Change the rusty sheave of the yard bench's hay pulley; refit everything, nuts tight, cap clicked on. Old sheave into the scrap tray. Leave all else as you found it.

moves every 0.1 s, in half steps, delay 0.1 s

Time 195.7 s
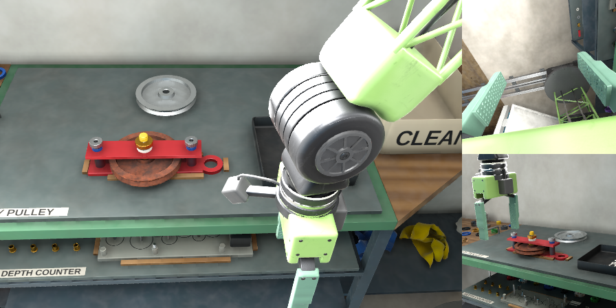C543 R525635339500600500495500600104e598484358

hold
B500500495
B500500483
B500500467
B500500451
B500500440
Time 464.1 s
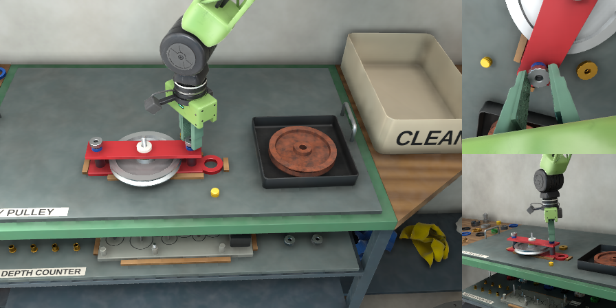C543 R486676442500600500447500585026e556522422

R500500500500584500500
R500500500500584500500
R500500500500584500500
R500500500500584500500
R500500500500582500500
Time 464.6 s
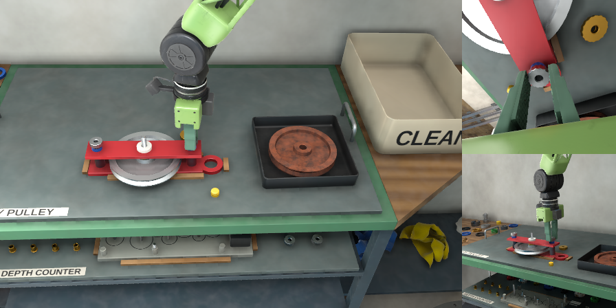C543 R486676441500600500523500597026e556522422

R500500500500582500500
R500500500500584500500
R500500500500584500500
R500500500500584500500
R500500500500582500500
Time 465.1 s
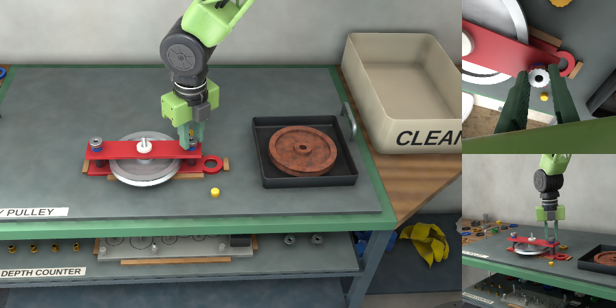C543 R486676441500600500585500553026e556522422

R500500500500580500500
R500500500500580500500
R500500500500582500500
R500500500500584500500
R500500500500584500500
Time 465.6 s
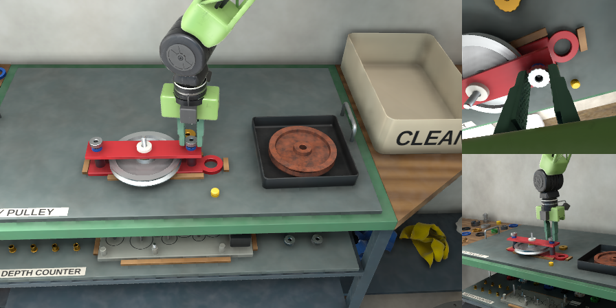C543 R486676441500600500598500479026e556522422

R500500500500584500500
R500500500500584500500
R500500500500584500500
R500500500500582500500
R500500500500582500500
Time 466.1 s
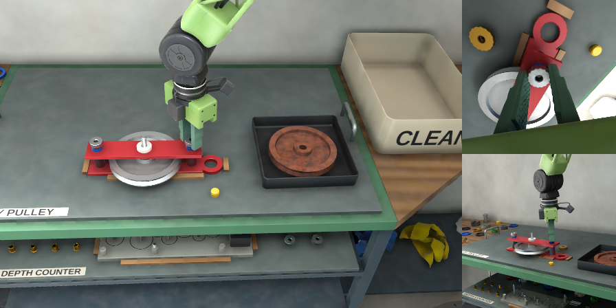C543 R486676441500600500555500416026e556522422

R500500500500584500500
R500500500500582500500
R500500500500556500500
hold
R500500500500504500500
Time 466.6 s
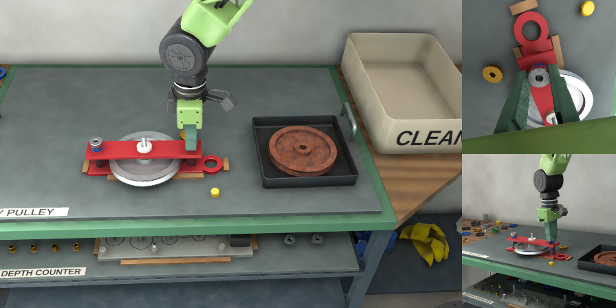C543 R486676441500600500502500400026e556522422

hold
R500500500500500500510
hold
hold
hold
R500500500500498500500
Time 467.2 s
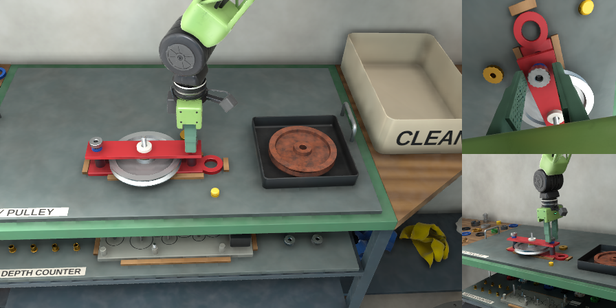C543 R486676441500600500501500400036e556522422

R500500500500472500500
R500500500500440500500
R500500500500422500500
R500500500500418500500
R500500500500418500500
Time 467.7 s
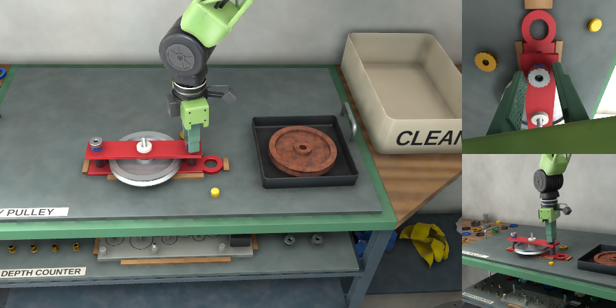C543 R486676442500600500545500411036e556522422

R500500500500418500500
R500500500500418500500
R500500500500418500500
R500500500500418500500
R500500500500418500500
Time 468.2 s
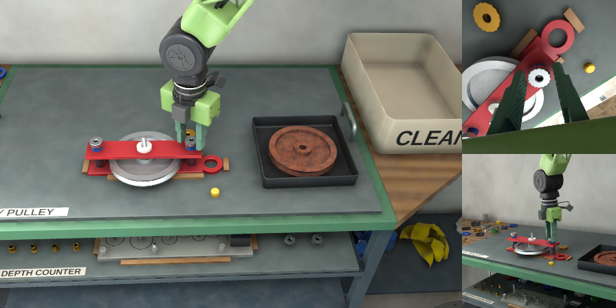C543 R486676441500600500594500467036e556522422

R500500500500416500500
R500500500500416500500
R500500500500418500500
R500500500500418500500
R500500500499418498500
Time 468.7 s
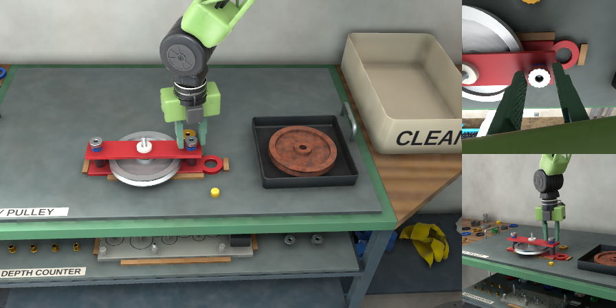C543 R486676441500600500590500543036e556522422

R500500500499418498500
R500500500500418500500
R500500500500418500500
R500500500500418500500
R500500500500418500500
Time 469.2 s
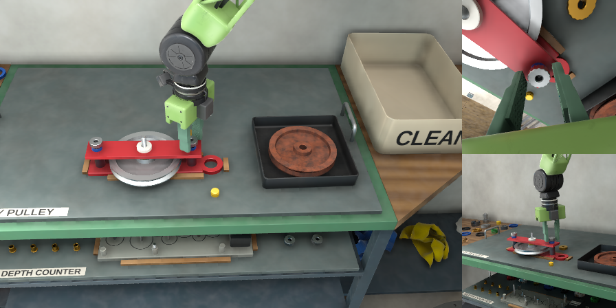C543 R486676441500600500535500594036e556522422

R502498499500418500500
R500500500500418500500
R500502500500418500500
R500500500500418500500
R500500500500418500500
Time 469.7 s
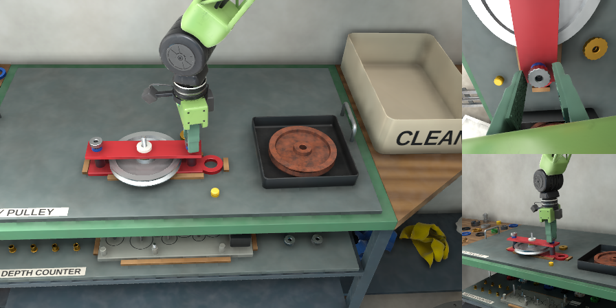C543 R486676441500600500460500592036e556522422

R500500500500418500500
R500500500500418500500
R500500500500418500500
R500500500500418500500
R500500500500418500500
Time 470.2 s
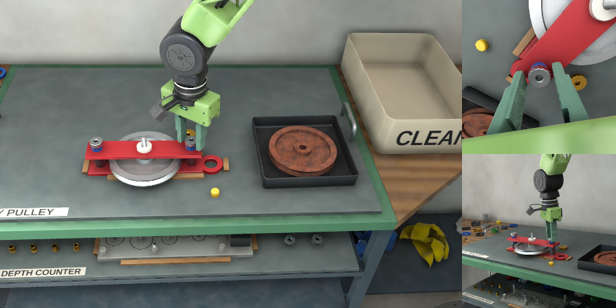C543 R486676441500600500407500537036e556522422

R500500500500418500500
R500500500500418500500
R500500500500418500500
R500500500500418500500
R500500500500416500500
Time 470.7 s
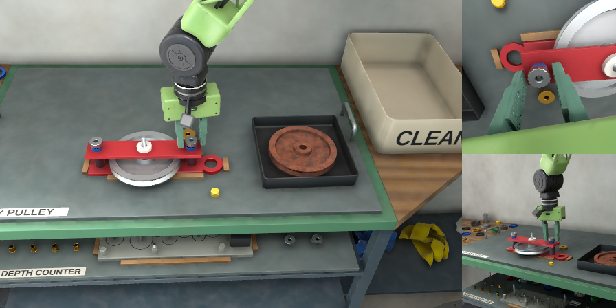C543 R486676441500600500407500462036e556522422

R500500500500416500500
R500500500500434500500
R500500500500466500500
hold
hold
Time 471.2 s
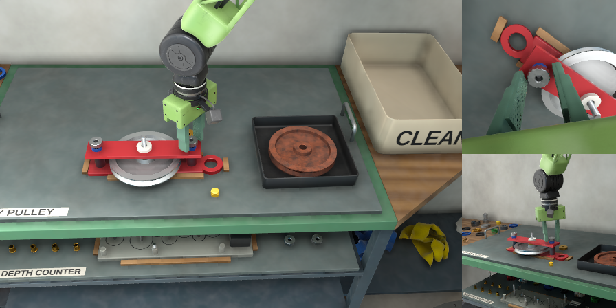C543 R486676441500600500441500420036e556522422

R500500500500502500464
hold
R500500500500500500500
hold
hold
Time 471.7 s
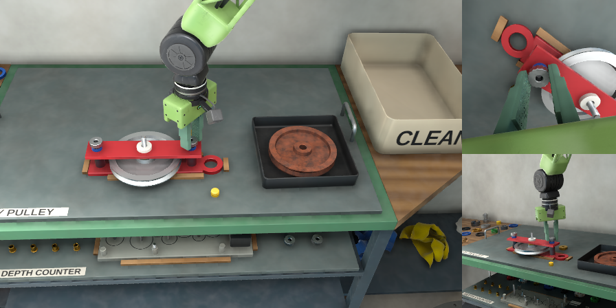C543 R487676441500600500440500420026e556522422

hold
R500500500500516500500
R500500500500548500500
R500500500500572500500
R500500500500582500500
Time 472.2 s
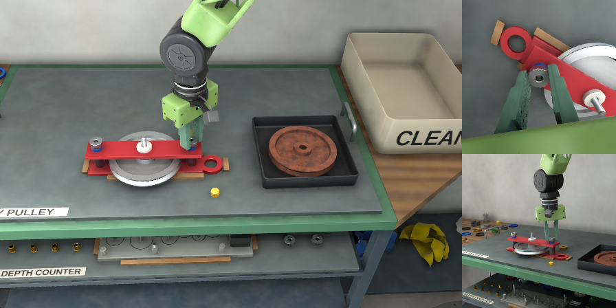C543 R487676441500600500423500436025e556522422

R500500500500582500500
R500500500500582500500
R500500500500582500500
R500500500500582500500
R500500500500582500500
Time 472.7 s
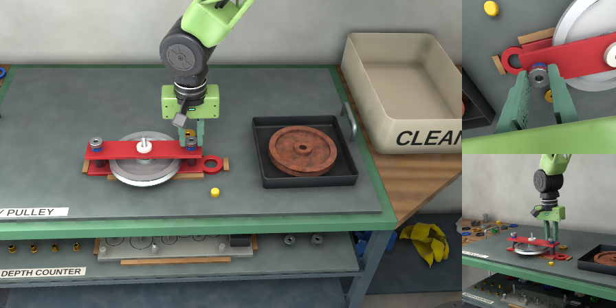C543 R486676441500600500400500507025e556522422

R500500500500582500500
R500500500500582500500
R500500500500584500500
R500500500500584500500
R500500500500582500500
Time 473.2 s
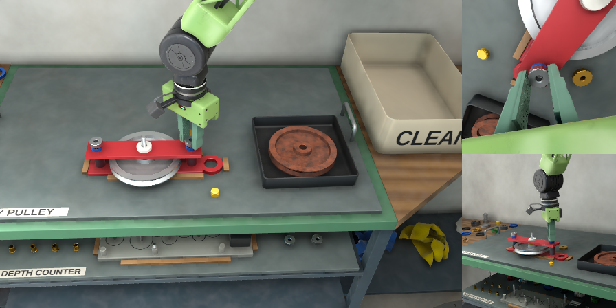C543 R486676441500600500434500575025e556522422

R500500500500582500500
R500500500500582500500
R500500500500582500500
R500500500500582500500
R500500500500582500500
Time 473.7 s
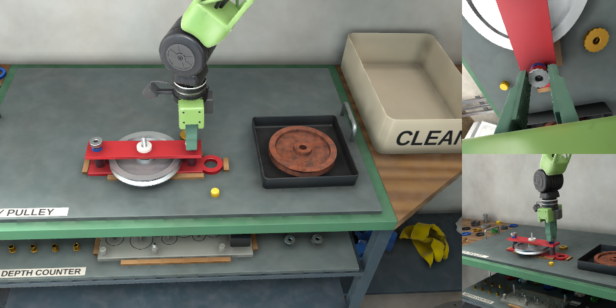C543 R486676441500600500505500600025e556522422

R500500500500582500500
R500500500500584500500
R500500500500584500500
R500500500500582500500
R500500500500582500500
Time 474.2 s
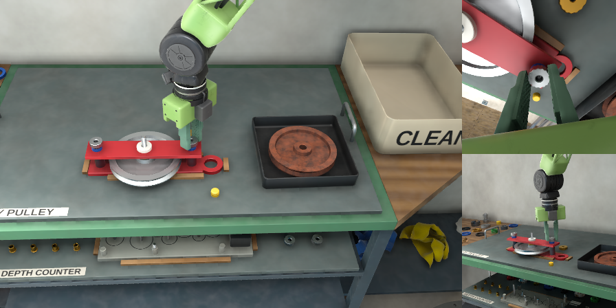C543 R486676442500600500573500568025e556522422

R500500500500582500500
R500500500500584500500
R500500500500574500500
R500500500500500500500
hold
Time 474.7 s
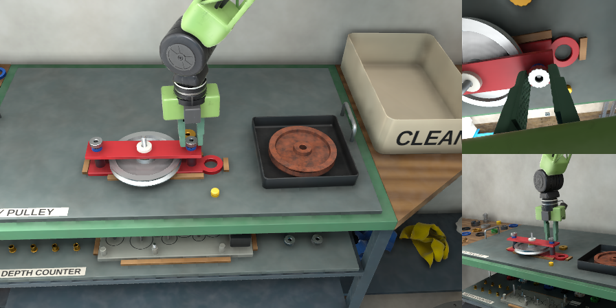C543 R486676442500600500599500510026e556522422

hold
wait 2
R500500500500504500500
R500500500500516500500
R500500500500530500500
R500500500500534500500
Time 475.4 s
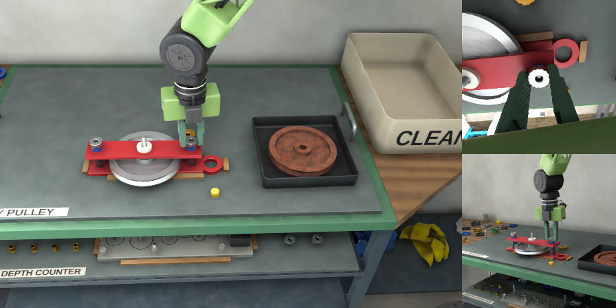C543 R486676442500600500599500517026e556522422

R500500500500528500512
R500500500500518500500
hold
hold
hold
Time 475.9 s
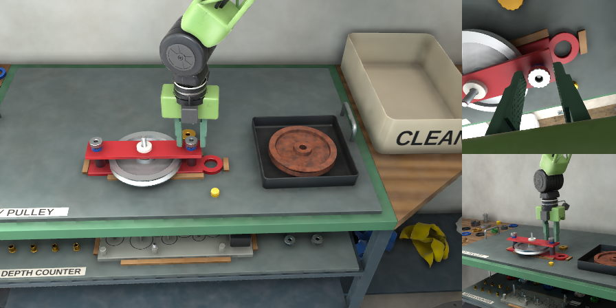C543 R486676442500600500600500500038e556522422

hold
R500486500500484500500
R500470500500466500500
R499458507500458500500
R498458517500454500500
R494470540500450500500
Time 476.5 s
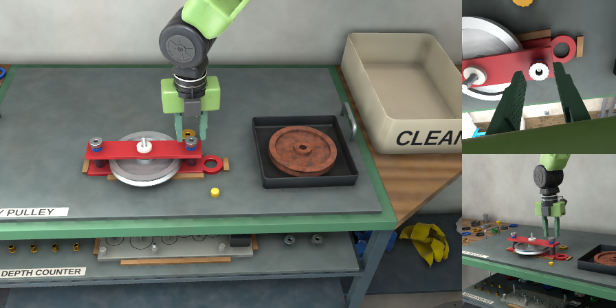C543 R486669443500600500597500524038e559518422

R490488562500448500510
R487522577500448500500
R488548579500448500500
R490572566500448500500
R494586548500448500500
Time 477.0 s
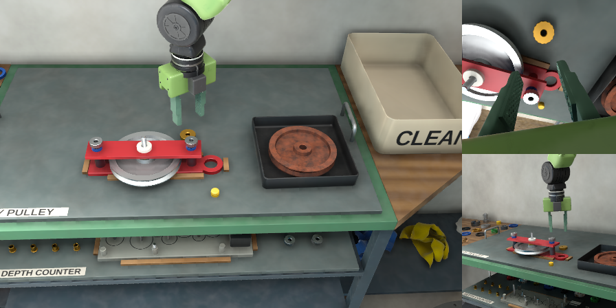C543 R484673460500600500574500567048e556527434

R496580527500450500500
R498564510501454502500
R498542501501462502500
R500526500500472500500
R500516500500484500500
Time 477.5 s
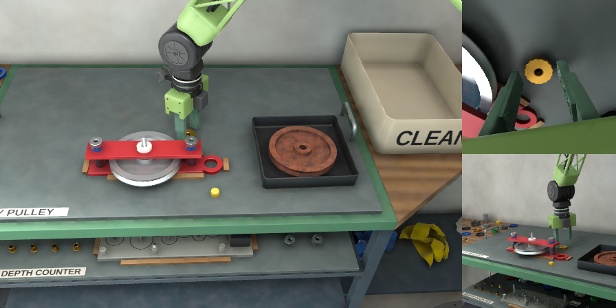C543 R483691465500600500541500591048e549537439

R500508500
hold
hold
hold
R500500500500500500460
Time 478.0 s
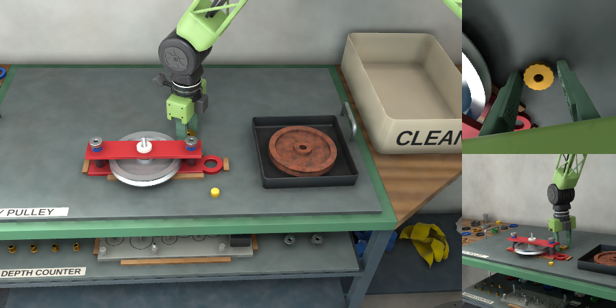C543 R483692465500600500537500593048e549538439

R500500500500500500460
R500500500500500500460
R500500500500500500463
hold
hold
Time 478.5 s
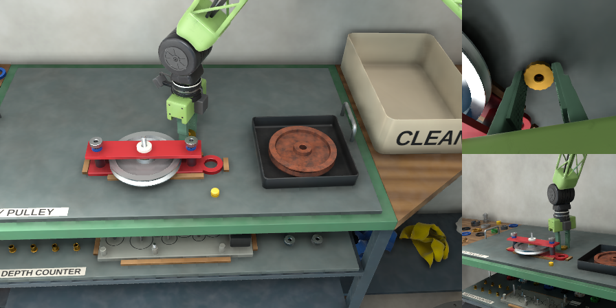C543 R483692465500600500536500593035e549538439

hold
hold
R500488500500494500500
R500474500500482500500
R498456496500464500500
R494444494500448500500
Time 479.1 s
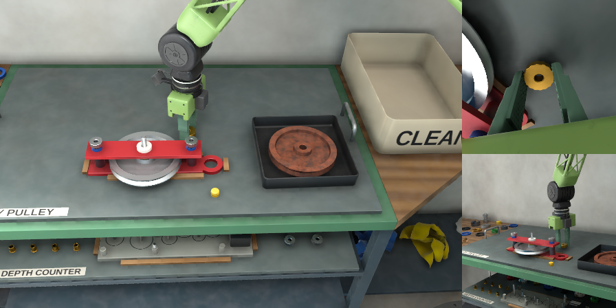C543 R483687465500600500523500597035e551534438

R488436486502438499500
R482430478500432500500
R473436467500428500500
R467444459500424500500
R457456450500422500500
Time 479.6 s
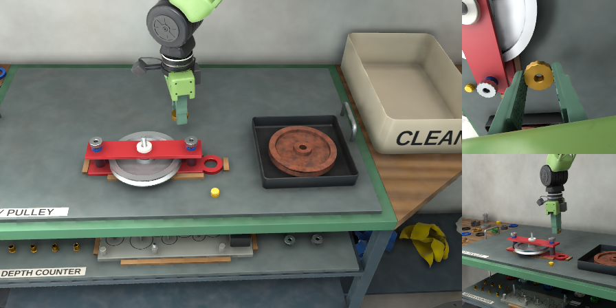C543 R477670458500600500459500591035e555526431

R453468446500422500500
R452482444500424500500
R454492443500426500500
R458502452500428500500
R467508463500432500500
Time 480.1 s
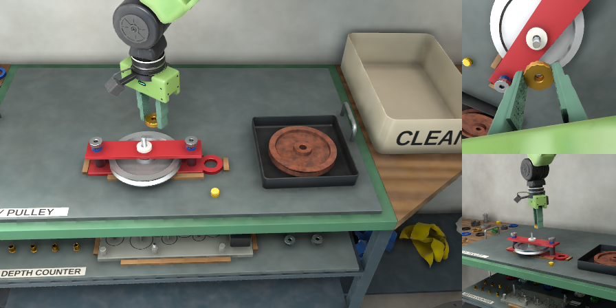C543 R465666443500600500410500543035e550528421

R479510477498438501500
R490510485498446501500
R496506493500468500500
R499502498
hold
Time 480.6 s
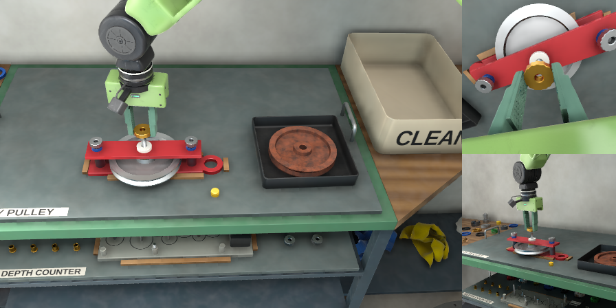C543 R462668440500600500400500506035e548531419

hold
hold
R500502500
hold
R500506500
R501508502
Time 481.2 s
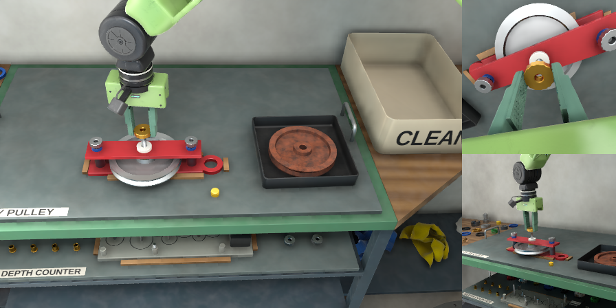C543 R461668440500600500400500506035e548531419

R501510502
R500508500
R499508498
R500510500
R500510500
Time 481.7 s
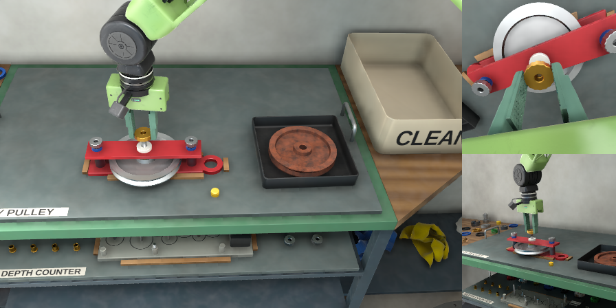C543 R462671440501600500400501506035e546532419

R500508500
R500508500
R500508500
R500508500
R500510500
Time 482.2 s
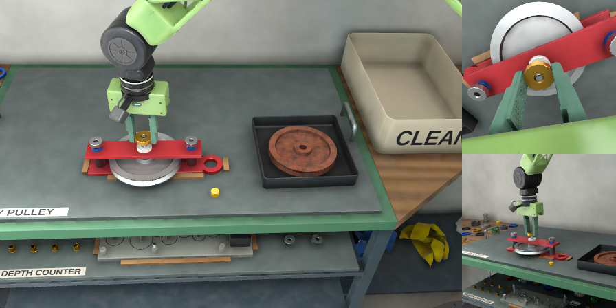C543 R462673440500600500400500506035e546534419

hold
hold
R500500500
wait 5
R500500500500534500500
R502500499500568500500
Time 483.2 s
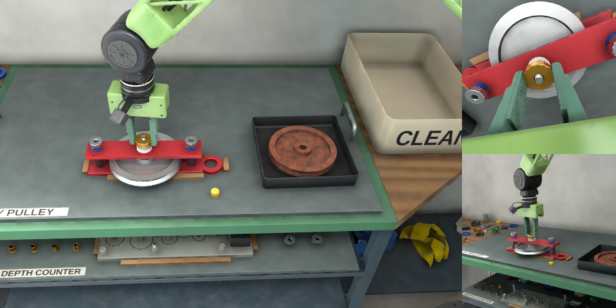C543 R461674440500600500401500516035e545534420

R502500499500580500500
R502500499500580500500
R502500499500582500500
R502500499500582500500
R502500499500582500500
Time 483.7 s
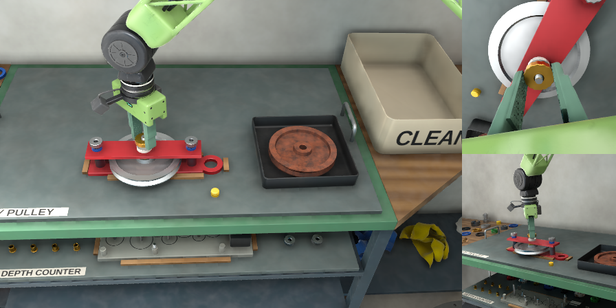C543 R461674440500600500439500579035e545534420

R502500499500582500500
R502500499500582500500
R502500499500582500500
R502500499500582500500
R502500499500582500500
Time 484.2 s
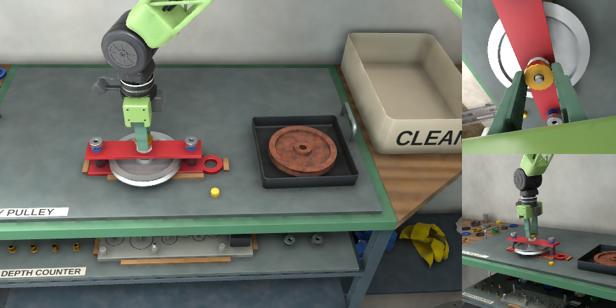C543 R461674440500600500511500599035e545534420

R502500499500582500500
R502500499500582500500
R502500499500582500500
R502500499500582500500
R502500499500582500500
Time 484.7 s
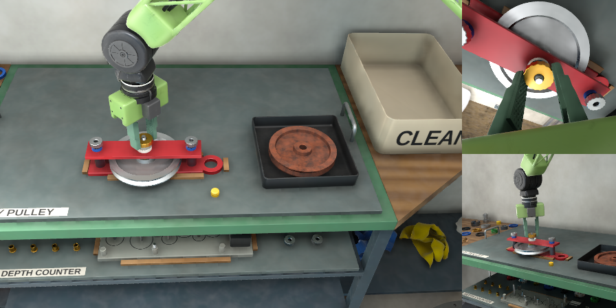C543 R461674440500600500577500564035e545534420

R502500499500582500500
R502500499500582500500
R500500500500582500500
R500500500500582500500
R500500500500582500500
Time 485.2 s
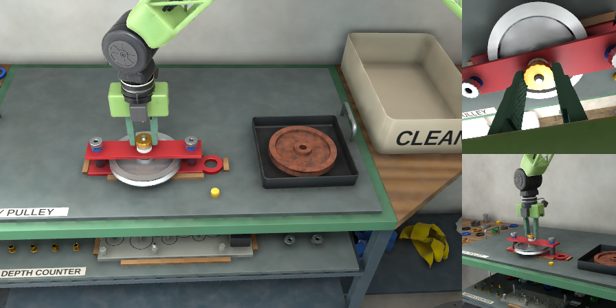C543 R461675440500600500600500492035e545534420

R500500500500580500500
R500500500500580500500
R500500500500582500500
R500500500500582500500
R500500500500582500500
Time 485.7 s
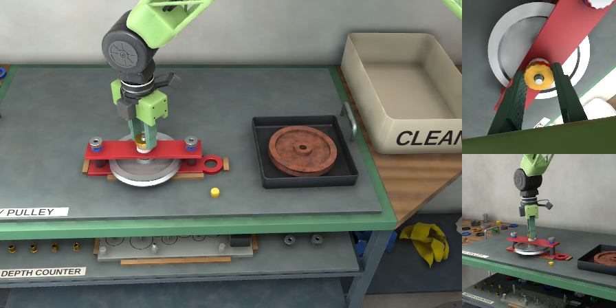C543 R461675440500600500567500426035e545534420

R500500500500582500500
R500500500500582500500
R500500500500576500500
R500500500500548500500
hold
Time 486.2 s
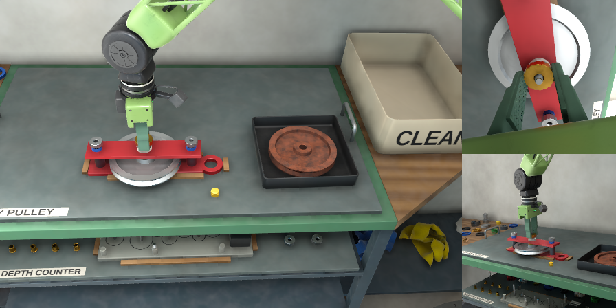C543 R461675440500600500507500400035e545534420

hold
hold
R500502500500500500511
hold
hold
hold
